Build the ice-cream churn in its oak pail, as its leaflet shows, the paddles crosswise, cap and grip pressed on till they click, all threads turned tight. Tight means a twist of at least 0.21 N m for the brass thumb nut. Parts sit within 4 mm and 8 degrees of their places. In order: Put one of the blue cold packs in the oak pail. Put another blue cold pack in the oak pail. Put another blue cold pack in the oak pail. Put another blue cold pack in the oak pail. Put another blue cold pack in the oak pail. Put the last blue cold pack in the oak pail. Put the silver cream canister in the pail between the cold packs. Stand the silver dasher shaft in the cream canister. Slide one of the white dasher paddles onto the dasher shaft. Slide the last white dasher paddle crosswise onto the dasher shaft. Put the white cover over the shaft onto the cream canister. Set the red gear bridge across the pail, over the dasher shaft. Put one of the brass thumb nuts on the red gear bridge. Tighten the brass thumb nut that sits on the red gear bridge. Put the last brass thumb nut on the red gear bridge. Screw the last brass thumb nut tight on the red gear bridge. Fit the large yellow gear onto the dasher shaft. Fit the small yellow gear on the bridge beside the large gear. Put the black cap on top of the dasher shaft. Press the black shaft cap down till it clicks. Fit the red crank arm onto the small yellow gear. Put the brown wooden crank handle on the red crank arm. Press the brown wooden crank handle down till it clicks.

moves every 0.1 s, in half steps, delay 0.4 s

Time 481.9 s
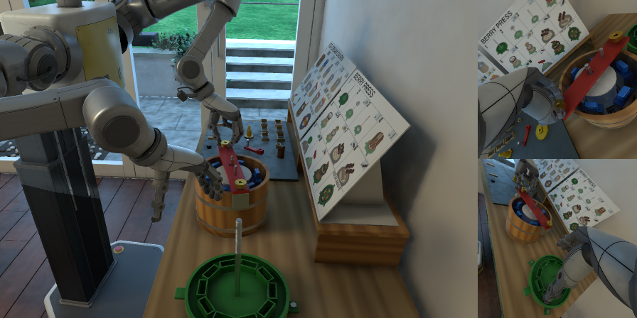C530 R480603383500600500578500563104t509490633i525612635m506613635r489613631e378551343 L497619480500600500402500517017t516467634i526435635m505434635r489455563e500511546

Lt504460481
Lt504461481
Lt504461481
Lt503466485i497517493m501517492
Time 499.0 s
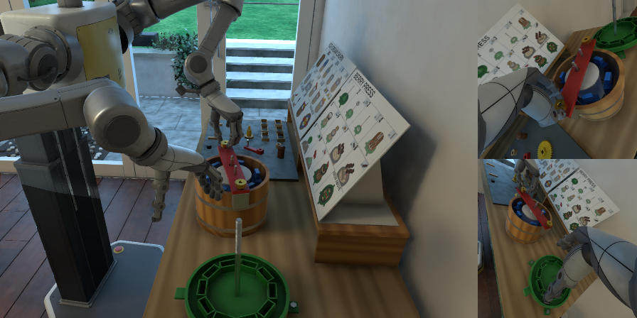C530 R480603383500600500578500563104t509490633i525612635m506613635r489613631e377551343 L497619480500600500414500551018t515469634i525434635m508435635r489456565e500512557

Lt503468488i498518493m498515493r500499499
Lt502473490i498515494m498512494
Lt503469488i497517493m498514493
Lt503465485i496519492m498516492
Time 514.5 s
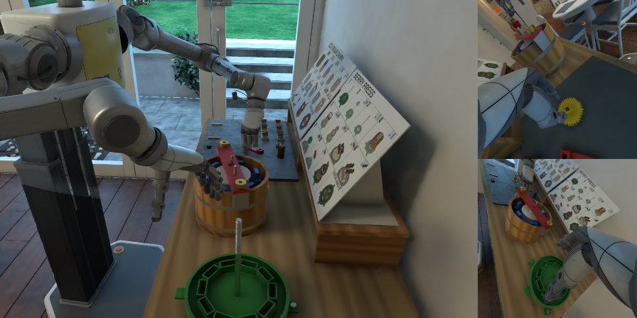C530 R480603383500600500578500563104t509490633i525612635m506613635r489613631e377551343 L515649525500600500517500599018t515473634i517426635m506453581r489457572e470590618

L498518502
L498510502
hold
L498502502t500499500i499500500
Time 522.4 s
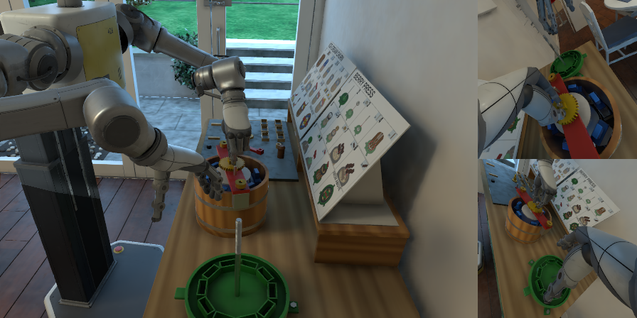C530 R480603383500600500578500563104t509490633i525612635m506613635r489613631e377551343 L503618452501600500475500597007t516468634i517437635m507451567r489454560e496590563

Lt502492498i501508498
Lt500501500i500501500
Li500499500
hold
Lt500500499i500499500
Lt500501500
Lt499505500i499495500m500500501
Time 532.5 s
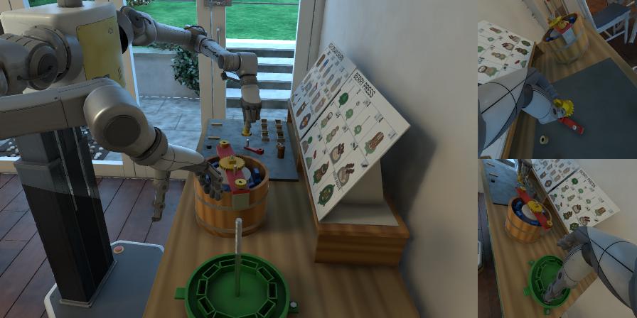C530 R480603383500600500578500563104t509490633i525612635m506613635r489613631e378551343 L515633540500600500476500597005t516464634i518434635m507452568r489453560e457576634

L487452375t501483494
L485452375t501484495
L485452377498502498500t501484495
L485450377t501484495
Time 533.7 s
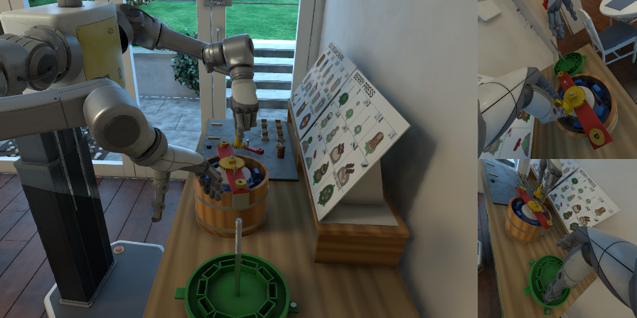C530 R480603383500600500578500563104t509490633i525612635m506613635r489613631e377551343 L507604461499600500479500598005t516464634i518434635m507452568r489453560e499581569

L498538488498500500500t501484495
L498540500t501483494
L498526504t501483494i502516495
L498510504t501483494
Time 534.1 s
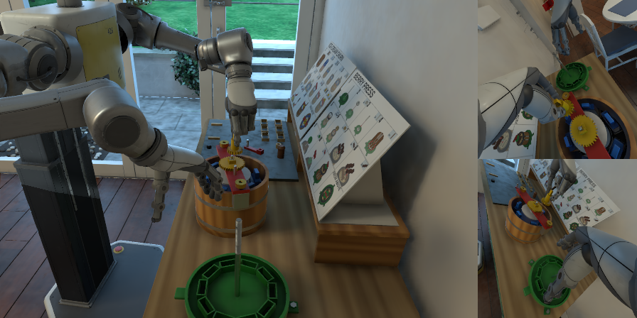C530 R480603382500600500578500563104t509490633i525612635m506613635r489613631e378551343 L505599442500600500480500598005t516464634i518434635m507452568r489453560e502576551

Lt501483494
Lt501484495i502517494
Lt501484495
Lt501484495
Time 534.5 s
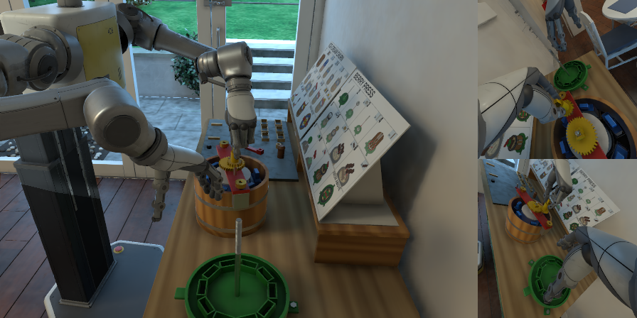C530 R480603383500600500578500563104t509490633i525612635m506613635r489613631e377551343 L505606440500600500480500598005t516464634i518434635m507452568r489453560e500581550

Lt501484495
L498496506t501484495
Lt501484494
Lt501484494
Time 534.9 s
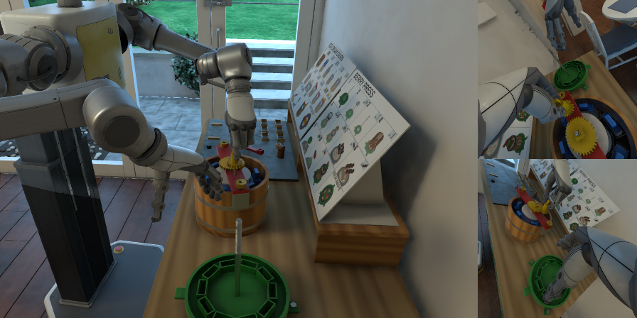C530 R480603383500600500578500563104t509490633i525612635m506613635r489613631e377551343 L505606440500600500480500598005t516463634i517434635m507452568r489453560e500581550

Lt501484494
Lt501484495
L500500502t501484495
L502502506496498500500t501484495
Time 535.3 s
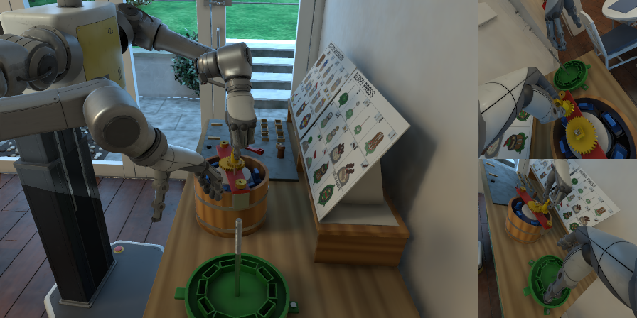C530 R480603383500600500578500563104t509490633i525612635m506613635r489613631e377551343 L505606440500600499480500598005t516464634i517434635m507452568r489453560e500581550

L500504506t501484495
L500506506t501484495
L498508502t501484495
L498508502t501484495
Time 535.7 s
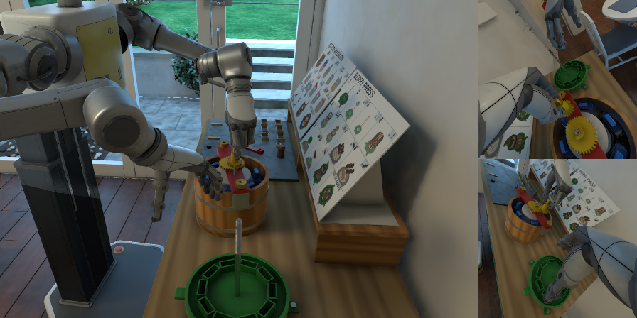C530 R480603383500600500578500563104t509490633i525612635m506613635r489613631e377551343 L505606440500600499480500598005t516464634i517434635m507452568r489453560e500581550

L498506502t501484495
L498506504t501484495
L498508504t501484495
L498508502t501484495
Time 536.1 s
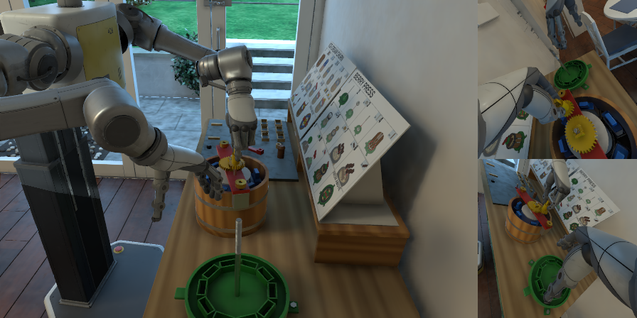C530 R480603383500600500578500563104t509490633i525612635m506613635r489613631e377551343 L506608441500600498479502598005t516464634i517434635m507452568r489453560e500583552

L498506502t501484495
L498506502t501484495
L498506502t501484495
L498508502t500484495
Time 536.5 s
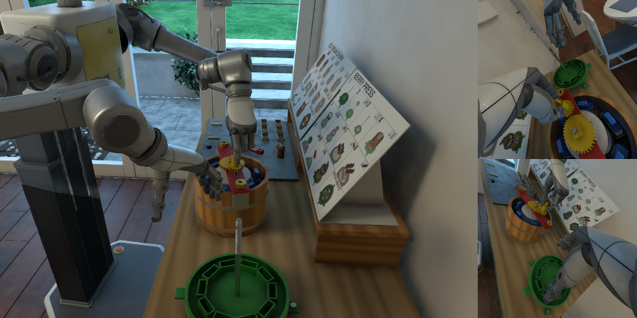C530 R480603383500600500578500563104t509490633i525612635m506613635r489613631e377551343 L506610441500600498479502598005t516464634i517434635m507452568r489453560e499584552

L498508504t500484495
L498508504t500484495
L498506502t500484495
L498506502t500484495
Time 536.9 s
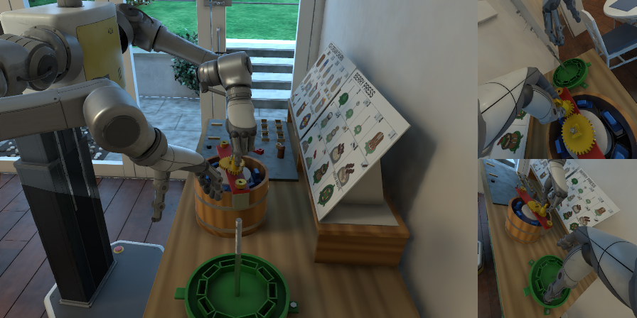C530 R480603383500600500578500563104t509490633i525612635m506613635r489613631e377551343 L506612441500600498479502598005t516464634i517434635m507452568r489453560e499585552

L498506502t500484495
Lt500484495
Lt500484494
Lt500484494
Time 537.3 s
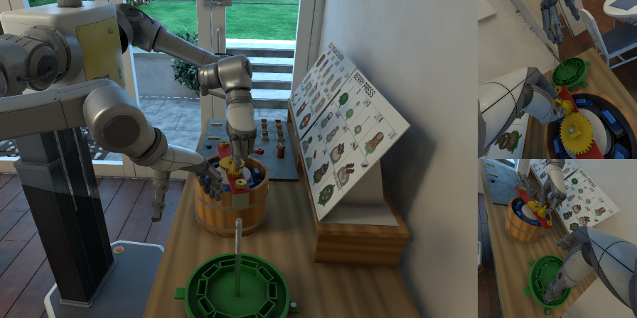C530 R480603383500600500578500563104t509490633i525612635m506613635r489613631e377551343 L506614441500600498479502598005t516464634i517434635m507452568r489453560e498586552

Lt500484495
Lt500484495
Lt500484495
Lt500484495
Lt500484495
Lt500484495
Lt500484495
Lt500484495
Lt500488496i502512496
Lt500496499i501504499
Lt500501500i500499500
hold
Lt500501500i500499500
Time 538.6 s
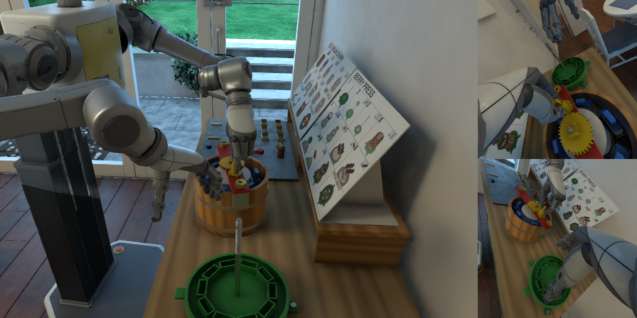C530 R480603383500600500578500563104t509490633i525612635m506613635r489613631e377551343 L506615441500600498479502598005t516464634i517434635m507452568r489453560e498587552

hold
Lt500503500i500497500
Lt499506500i499494500m500501503r500501503
Li499495500m500502506r500503506
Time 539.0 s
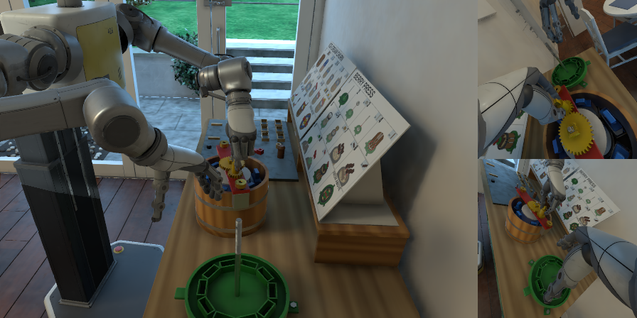C530 R480603383500600500578500563104t509490633i525612635m506613635r489613631e377551343 L506615441500600498479502598008t516466634i517432635m507452568r489453560e498587552

Lm500502508r500503507
Lm500502505r500502507
L498498502m500501504r500501505
Lm500500502
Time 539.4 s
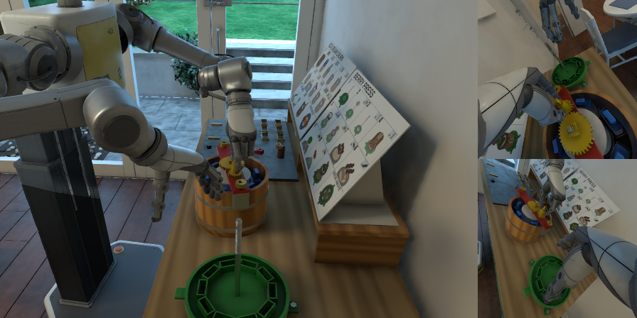C530 R480603383500600500578500563104t509490633i525612635m506613635r489613631e377551343 L506615441500600498479502598013t515470634i517428635m507452569r489454562e498587552

Lm500500502r500500502
Lm500499502
hold
L498492502t500501500i500499500m499499502
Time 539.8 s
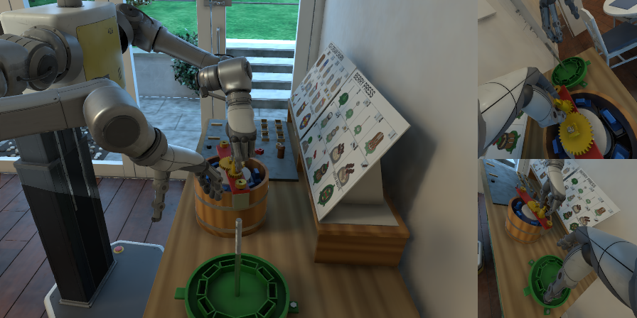C530 R480603383500600500578500563104t509490633i525612635m506613635r489613631e377551343 L506615441500600498479502598015t515472634i516426636m507455576r489457570e498587552

L498468502
L498438502
L498406502m500499501
L498386504
L493394516500502500500
L491422532500506502500
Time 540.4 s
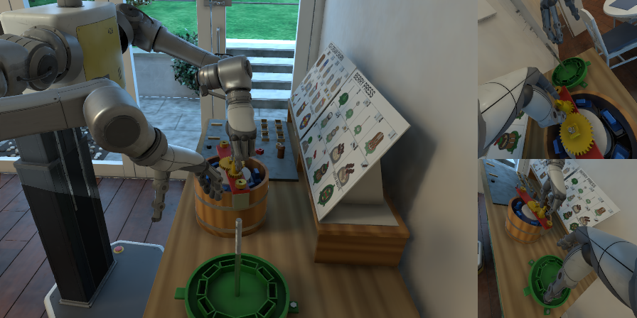C530 R480603383500600500578500563104t509490633i525612635m506613635r489613631e377551343 L506612441500600498479502598017t515473634i516425636m507454579r489457571e498586552

L486466555500514502500
L481504579500520500500
L474538601500526500500
L469560617502530500500
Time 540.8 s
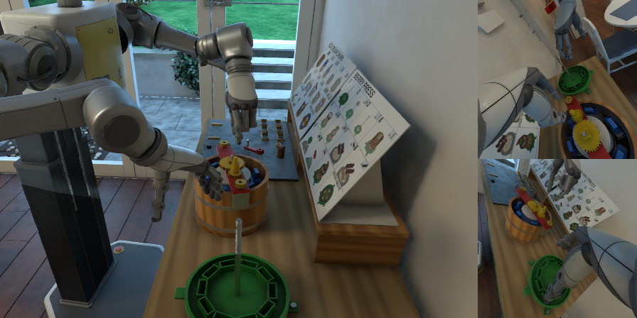C530 R480603383500600500578500563104t509490633i525612635m506613635r489613631e377551343 L505592442500600498479502598018t515473634i516425636m507453580r489457571e503573550

L469570625502532500500
L469572625502534502500
L467572625502534502500
L467572627502534502500
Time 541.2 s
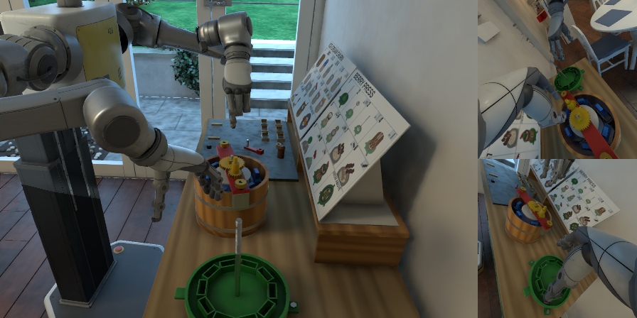C530 R480603383500600500578500563104t509490633i525612635m506613635r489613631e378551343 L502591456500600497492503600018t515473634i516425636m507453580r489457571e502574565

L467572627502532500500
L467572627502532500500
L467572627502534500500
L469572627502534502500
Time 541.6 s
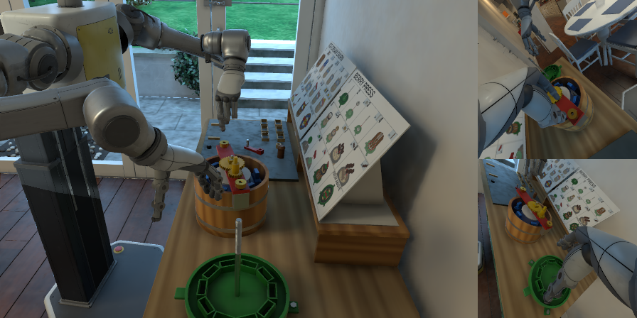C530 R480603383500600500578500563104t509490633i525612635m506613635r489613631e377551343 L495605482500600498516502599018t515473634i516425636m507453580r489457571e493582590

L469572627504532502500
L467572627504532500500
L467572627502534500500
L469570625502532500500
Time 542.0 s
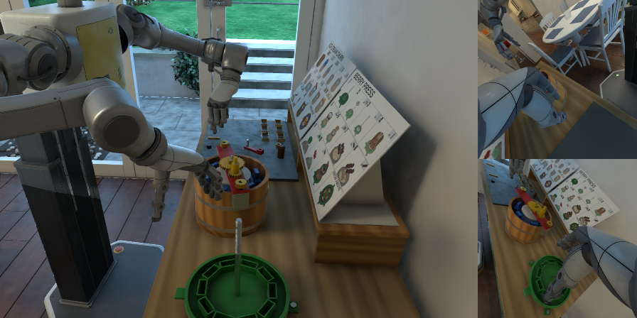C530 R480603383500600500578500563104t509490633i525612635m506613635r489613631e377551343 L489620508500600498539502592018t515473634i516425636m507453580r489457571e478583613

L472564611502528500500
L476558591502524500500
L484554557502516500500
L491548530502508500500
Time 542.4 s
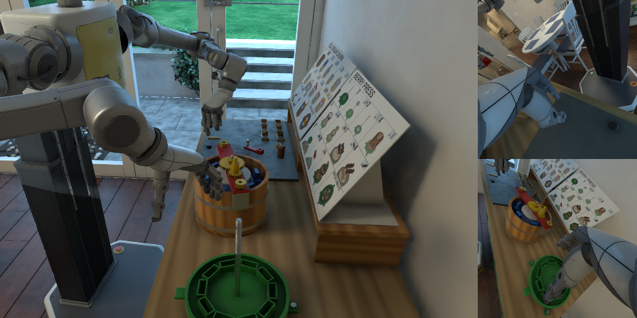C530 R480603383500600500578500563104t509490633i525612635m506613635r489613631e377551343 L483634533500600499559501581018t515473634i516425636m507453580r489457571e462579630

L496530510
hold
hold
hold
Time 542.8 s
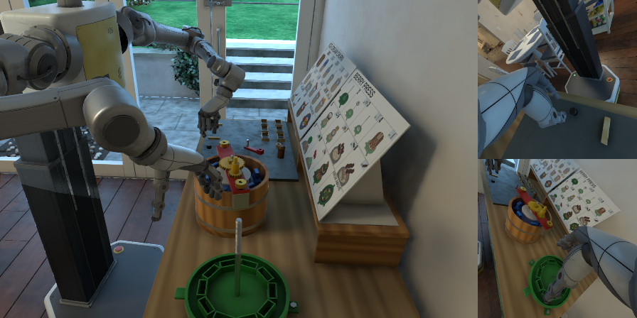C530 R480603383500600500578500563104t509490633i525612635m506613635r489613631e378551343 L478647552500600499572501570018t515473634i516425636m507453580r489457571e452577637

L500516500
L500532500
L498534502
L498526502
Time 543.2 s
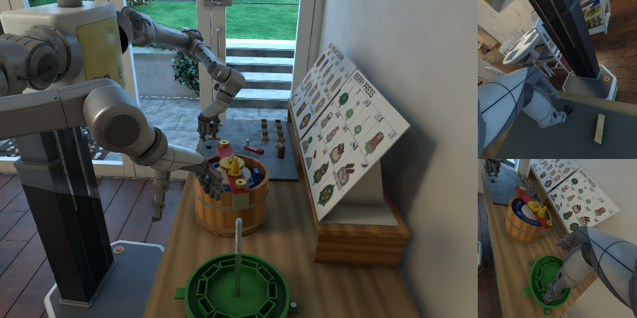C530 R480603383500600500578500563104t509490633i525612635m506613635r489613631e378551343 L478651553500600500572500569018t515473634i516425636m507453580r489457571e451578637

L498522502
L498520500
L498512500
hold
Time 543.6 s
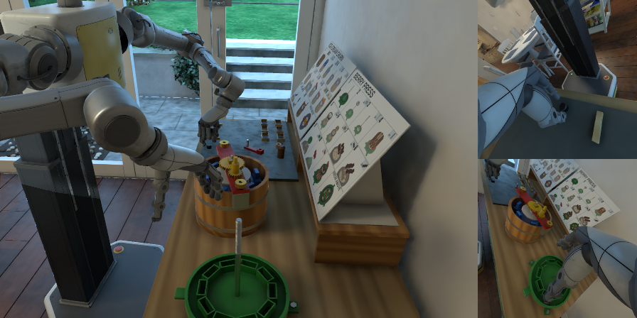C530 R480603383500600500578500563104t509490633i525612635m506613635r489613631e378551343 L478656553500600500572500569018t515473634i516425636m507453580r489457571e451582636

hold
Lt501497500i500504500
Lt501496500i500505500
hold
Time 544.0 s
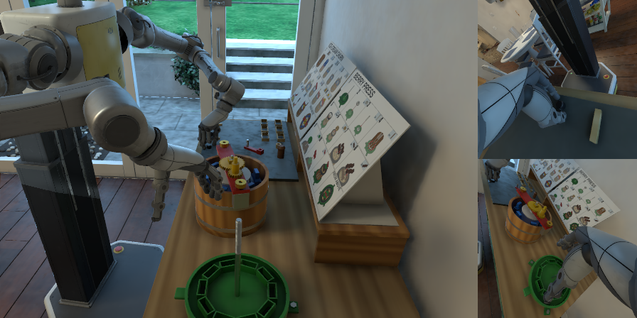C530 R480603383500600500578500563104t509490633i525612635m506613635r489613631e378551343 L478660553500600500572500569018t515473634i517425635m507453580r489457571e451584635

Lt501497500i500507499
Lt500497500i500507499
Li500506500
Lt500497500i500505500
Lt501497500i501505500
Li501507499
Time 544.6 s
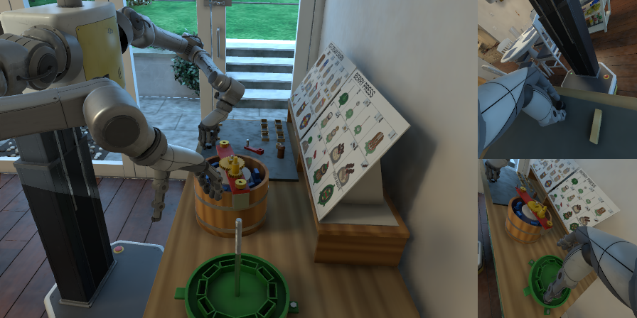C530 R480603383500600500578500563104t509490633i525612635m506613635r489613631e378551343 L478660553500600500572500569012t515469634i516428636m507453580r489457571e451584635

Li501506498
Lt501492497i502513496m500500498r500500498
Lt502484495i503518494m500500496r500500497
Lt502481494i503518494r500500497
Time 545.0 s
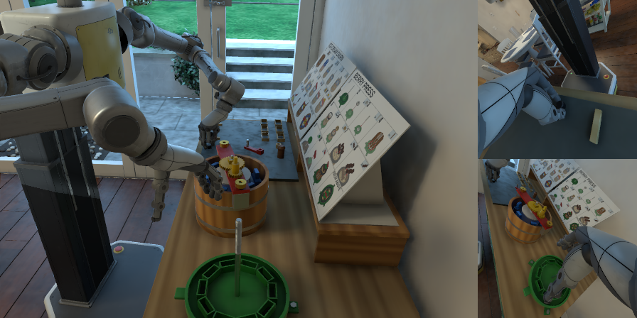C530 R480603383500600500578500563104t509490633i525612635m506613635r489613631e378551343 L478660553500600500572500569008t516466634i516432636m507453580r489457571e451584635

Lt502482494m500500497r500500497
Lt502482494m500500497r500500497
Lt502482494m500500497r500500497
Lt502482494m500500497r500500497
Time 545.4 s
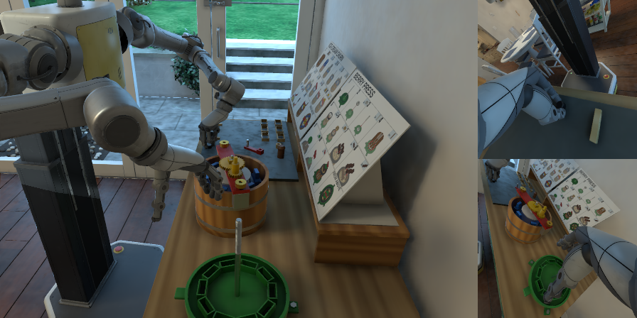C530 R480603383500600500578500563104t509490633i525612635m506613635r489613631e378551343 L478660553500600500572500569006t516466634i517435635m507453578r489457570e451584635

L498486500t502482494m500500497r500499497
L498462498t502482494m500500497r500499497
L503444482t502482494m500500497r500499497
L510438454t502482494m500500497r500499498
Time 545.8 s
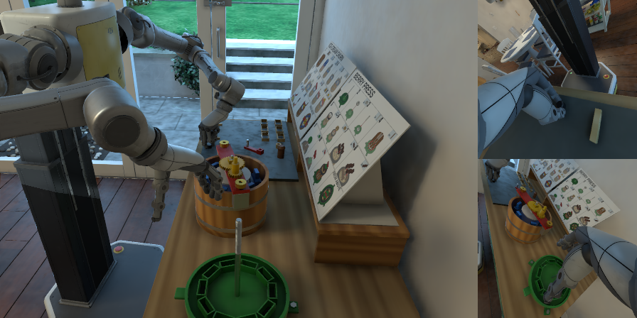C530 R480603383500600500578500563104t509490633i525612635m506613635r489613631e378551343 L478660553500600500572500569005t516465634i517435636m507453574r489456566e451584635

L517434427t502482494m500500497
L522432407t502482494m500499498r500498499
L526428395t502482494
L526426391t502482494
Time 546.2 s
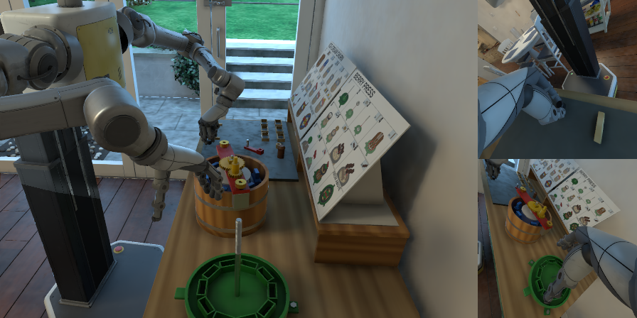C530 R480603383500600500578500563104t509490633i525612635m506613635r489613631e378551343 L478655552500600500572500569005t516465634i517435636m507452571r489456563e452581636

L524426391t502482494
L524426393
L524426393
L524426393
